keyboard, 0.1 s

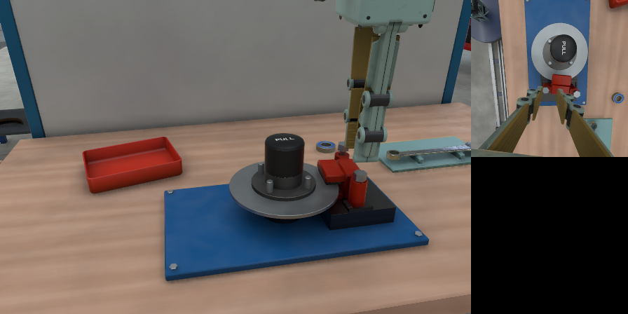R 175 228 511, 0 100 0, -1 0 100, 35. Camera 372, -1 44 90, 100 3 0

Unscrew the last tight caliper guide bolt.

> f1 s2 e8
